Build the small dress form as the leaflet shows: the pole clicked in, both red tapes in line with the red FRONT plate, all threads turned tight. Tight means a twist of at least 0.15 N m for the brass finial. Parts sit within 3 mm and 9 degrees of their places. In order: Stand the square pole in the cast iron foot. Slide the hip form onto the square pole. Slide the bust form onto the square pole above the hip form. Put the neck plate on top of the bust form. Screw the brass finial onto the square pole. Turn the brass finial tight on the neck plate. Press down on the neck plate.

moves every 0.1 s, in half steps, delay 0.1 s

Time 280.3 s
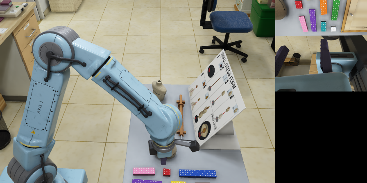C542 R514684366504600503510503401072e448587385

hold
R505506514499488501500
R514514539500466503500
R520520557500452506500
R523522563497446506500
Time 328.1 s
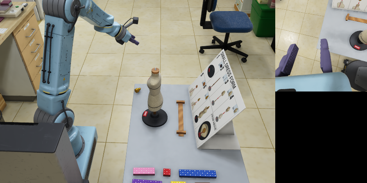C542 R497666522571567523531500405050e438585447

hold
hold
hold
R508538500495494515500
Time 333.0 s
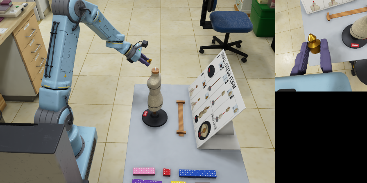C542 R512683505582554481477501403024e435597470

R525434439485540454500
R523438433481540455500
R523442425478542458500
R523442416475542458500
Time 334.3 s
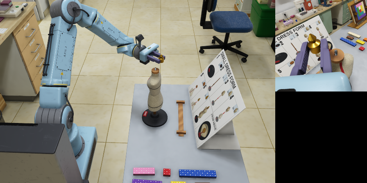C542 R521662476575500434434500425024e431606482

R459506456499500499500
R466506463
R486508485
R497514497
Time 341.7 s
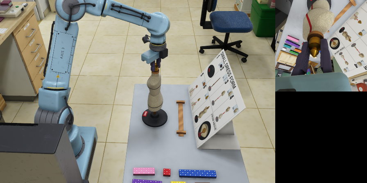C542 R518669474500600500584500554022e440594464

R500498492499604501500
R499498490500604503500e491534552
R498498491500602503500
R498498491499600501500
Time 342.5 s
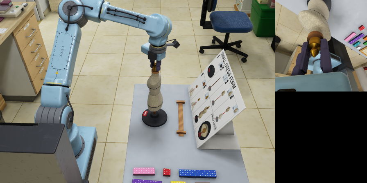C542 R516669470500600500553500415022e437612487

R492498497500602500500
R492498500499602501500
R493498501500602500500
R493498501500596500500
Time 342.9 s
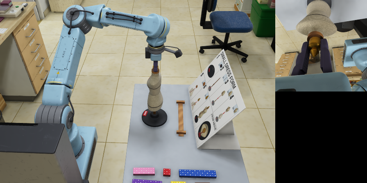C542 R514669470500600500478500402022e437626497

R494498503500582500500
R496498501500558500500
R499498499500532500500
hold
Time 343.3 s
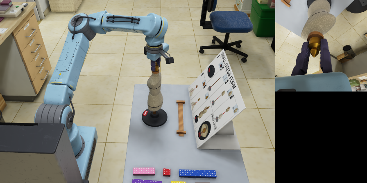C542 R513669471500600500431501428022e439634501

hold
R500498497500498500512
R499498496
R497498494500492500500
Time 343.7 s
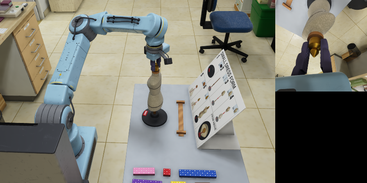C542 R513669470500600501430501429027e439634501

R500500494500452500500
R506500492500406500500
R512500492500388500500
R514500495500384500500
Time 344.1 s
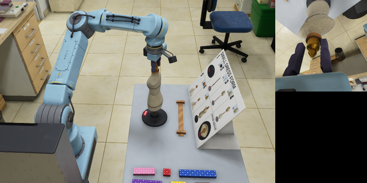C542 R514669469500600500470500405034e437622495

R516500499501386499500
R517498504501384499500
R515498508500384500500
R511500512500386500500e506450448
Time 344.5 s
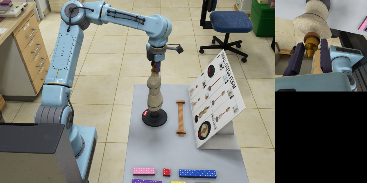C542 R517669469500600500555500416034e438608483

R508498514501386499500e506454448
R505498514500384500500
R502500514500386500500
R501500516501388501500
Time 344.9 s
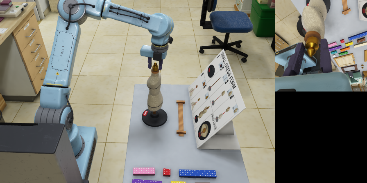C542 R519669472500600499599500490034e440598471

R495498515501388501500
R492498515500386500500
R490500512500386500500
R488500511500388500500
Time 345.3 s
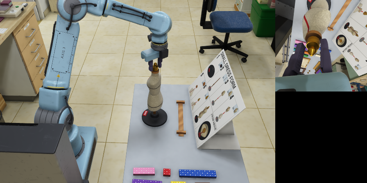C542 R518669475500600499572501570034e442592460

R486500505501386499500
R483500502501384501500
R483500499500384500500
R485500498500388500500
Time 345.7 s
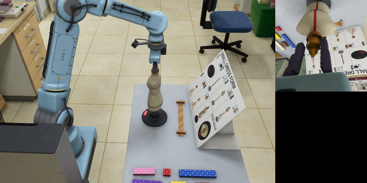C542 R514669476500600500481501598034e443588450

R485498495500388500500
R489498491500390500500
R491500487501394501500
R495500486501394501500
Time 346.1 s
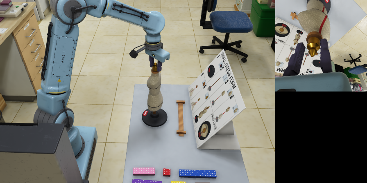C542 R512669475500600499420501560034e444585443

R499500487501410499500
R500500492501430499500
R502500496500460500500
R504500499500484500500
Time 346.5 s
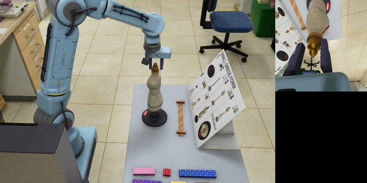C542 R511669473501600500400501502034e445584440

hold
hold
hold
R500500500500500500466
hold
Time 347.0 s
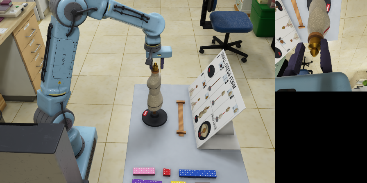C542 R512669473501600500400501499034e445584440

hold
hold
hold
hold
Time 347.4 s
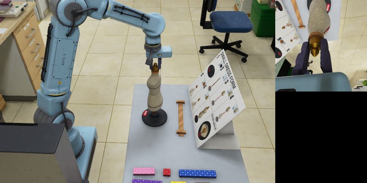C542 R512669473501600500400501499022e445584440

R500500500500508500500
R500502503500530500500e497504514
R501502504500554500500
R504502507499578501500
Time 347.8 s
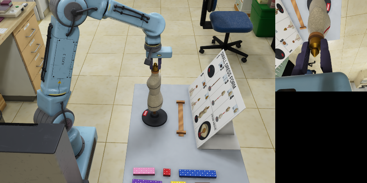C542 R512669473501600500402501521022e444585442

R505502509499594501500
R507502507499602499500
R508502506499604499500
R510502505499602501500
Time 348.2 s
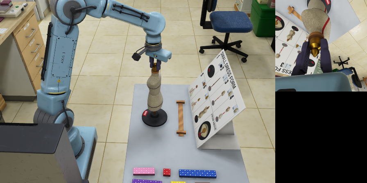C542 R513669475501600500434500575022e443586447

R511502503499604501500
R511502500499602501500
R511502498497602500500
R512502495497604500500e493518542
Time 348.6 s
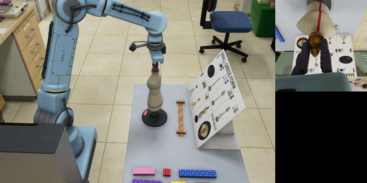C542 R515669476500600500507500600022e442589453

R512502492499602501500e492520545
R510502491499604501500
R509502489497604500500
R506504489497602500500
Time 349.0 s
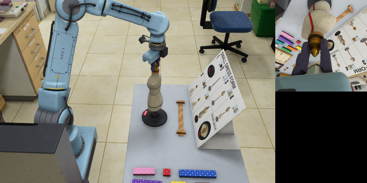C542 R517669475500600501575500566022e440593462

R506504489499602501500
R503504489499602501500
R501504486499604501500
R498504486499604501500
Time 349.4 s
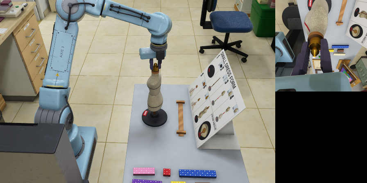C542 R518669472500600501599500485022e438599472

R496504487499602501500
R493504490499604501500e493552561
R493504493499602501500
R493504493499604501500
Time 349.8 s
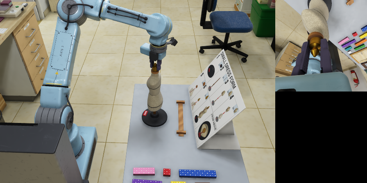C542 R517669471500600501559501419022e437609484

R492504494499602501500
R490502495499602501500
R489502497499604501500
R490502498499602501500
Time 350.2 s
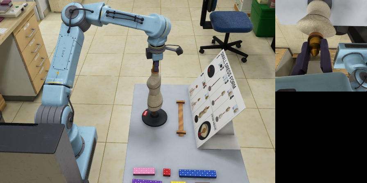C542 R515669470500600501496501400022e437621494

R490502501497598500500
R493502501497578500500
R496502501499558501500
R499502499499530501500
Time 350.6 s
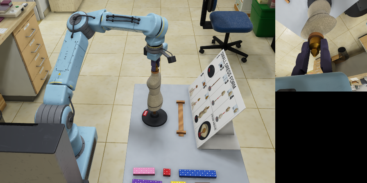C542 R513669471500600501436501423022e439633500

hold
hold
R499502499499500501512
R497502494500492500500
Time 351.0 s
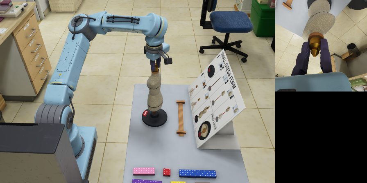C542 R513669471500600501430501429023e439633501

R502500493500454500500
R506498492500414500500
R510498491500396500500
R513500493500392500500
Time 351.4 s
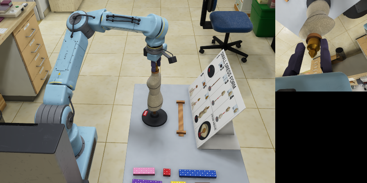C542 R514669469500600501467500406034e437623495

R514500501500394500500
R514500503501394499500
R513498505501396499500
R512498508500394500500
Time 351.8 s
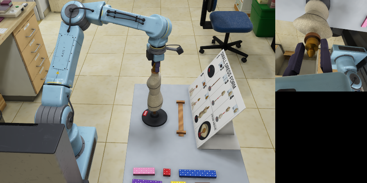C542 R517669469500600500556500417034e438609484

R511500512500394500500
R508500514501394499500
R505498514500394500500
R502498514500396500500
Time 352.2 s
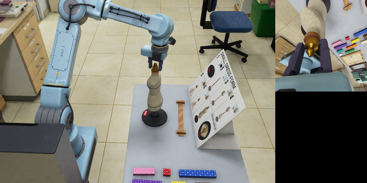C542 R519669472500600500599500483034e440599472

R498500515501392501500
R495500513501396501500
R492500512500394500500
R491500511500394500500
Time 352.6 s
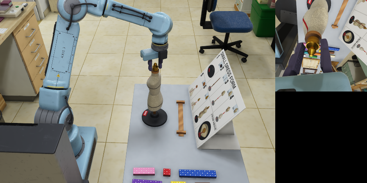C542 R518669475500600499579501561034e442593461

R487500509500394500500e503482468
R487500507500394500500e500482467
R486500505500394500500e503484465
R486498502501392501500e502484463
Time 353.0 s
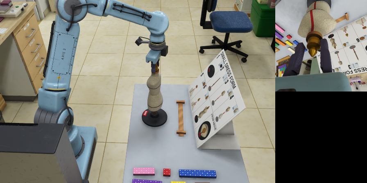C542 R515669476500600499509501600034e443589454

R486498497501394501500
R486500494500396500500
R492500491501416499500
R496500493501442499500
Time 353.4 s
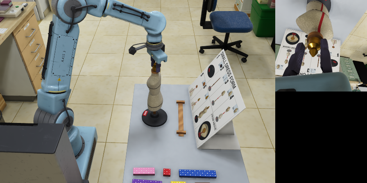C542 R513669475501600500439500580034e443586446

R499500496500468500500
R501500499
R501500499
hold
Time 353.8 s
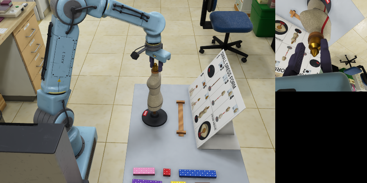C542 R513669475500600500429500570034e444586445

hold
R501500499500500500466
hold
hold
hold
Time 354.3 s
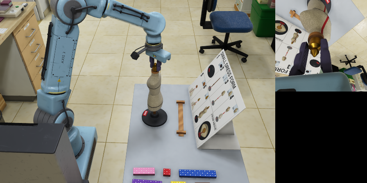C542 R513669475500600500429500570023e444586445

hold
hold
R500500500500504500500
R503500500500524500500
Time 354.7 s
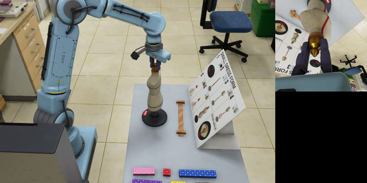C542 R513669475500600500429500570022e444586445

R506500500500548500500
R507502502500574500500
R510502502500592500500
R511502500499600501500
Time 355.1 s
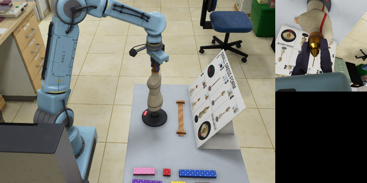C542 R514669475500600500465500594022e443587449

R511502498499602501500
R510502496497604500500e491516541
R509502495497602500500e491518544
R510502493499602501500
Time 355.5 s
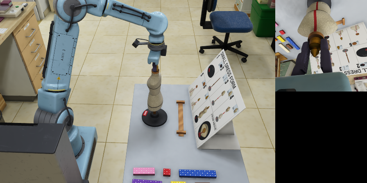C542 R516669475500600500541500591022e442590457

R509502489499604501500
R506502489499602501500
R503502489499602501500
R503502489499602501500
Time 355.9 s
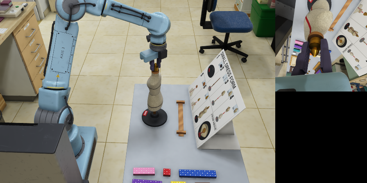C542 R518669473500600501596500526022e440594465

R500502489499602501500e491536555
R498502489499604501500
R496502487499604501500
R495502488499602501500
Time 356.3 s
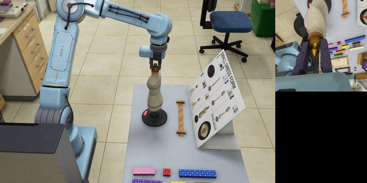C542 R518669472500600501592500461022e438602476

R493502490499604501500
R492502494499604501500
R492502494499602501500
R490502495499602501500
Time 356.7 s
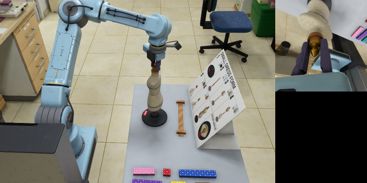C542 R516669470500600501537501407022e436613488

R489502497499604501500
R490502498499604501500
R492502500499598501500
R493502501499584501500
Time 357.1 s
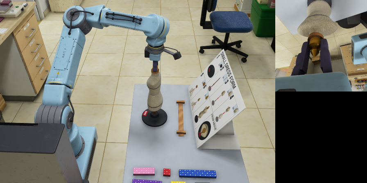C542 R514669470500600501462501408022e437626497

R496502501499562501500
R497502500500536500500
hold
hold
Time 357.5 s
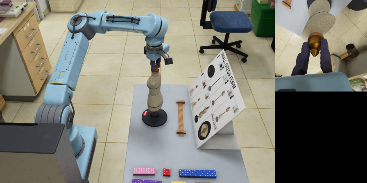C542 R513669471500600501430501429022e438632500

hold
R500502497499500501512
R499500496499492501500
R502500490500454500500
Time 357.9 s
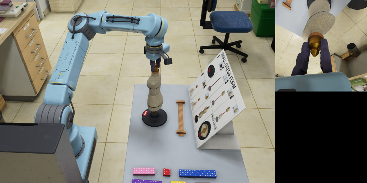C542 R513669470500600501431500427029e438631500

R506500489500414500500
R509500492500398500500
R513500496501394499500
R514500501501392499500
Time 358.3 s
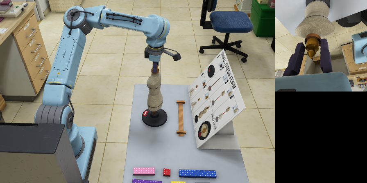C542 R515669468500600501507501400034e437618492

R515498502500392500500
R514498506500394500500
R512500508501394499500
R509500510501394499500
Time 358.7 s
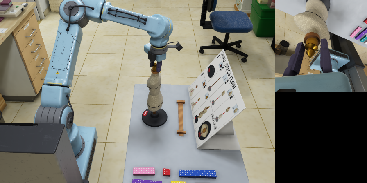C542 R518669470500600500572500430034e438605480

R507498513500396500500
R504498516500394500500
R502500514501394501500
R499500514501394501500
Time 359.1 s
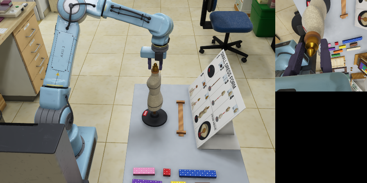C542 R519669473500600500600500504034e441597468

R497500514500392500500
R491498514500392500500
R490500512500394500500e504482466
R488500508500394500500e503484468
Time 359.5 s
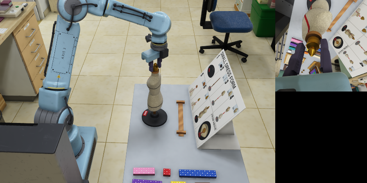C542 R517669476500600499557501582034e442592459

R486500508500394500500e503482465
R487498504503394500500e504482463
R486500499501392501500
R486500497500392500500
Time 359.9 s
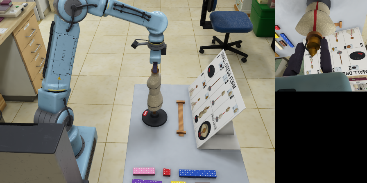C542 R515669476500600500489500599034e443588451

R486500494500398500500
R490500493500416500500
R496500493501440499500
R499500496501468499500
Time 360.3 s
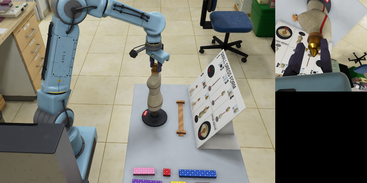C542 R513669475500600500432500574034e444586445

R502500496500490500500
hold
hold
R501500499500500500466
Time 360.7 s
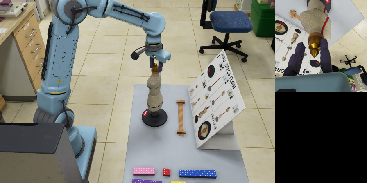C542 R513669475500600500429500570034e444586445

hold
hold
hold
hold
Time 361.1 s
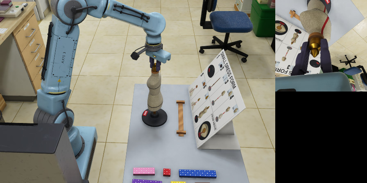C542 R513669475500600500429500570022e444586445

hold
R500500500500504500500
R503500500500524500500
R507500502500550500500
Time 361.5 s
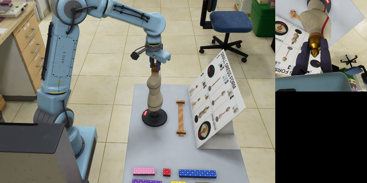C542 R513669475500600500434500575022e444586445

R508500503499574499500
R508500503499592499500
R511502500499602499500
R513502499497604500500
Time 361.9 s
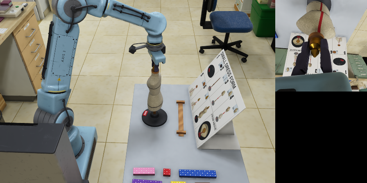C542 R515669475500600500494500600022e443588450

R511502498497602500500e493516539
R510502493497602500500e491518541
R509502492497602500500e493518539
R509502492499604501500e493520542
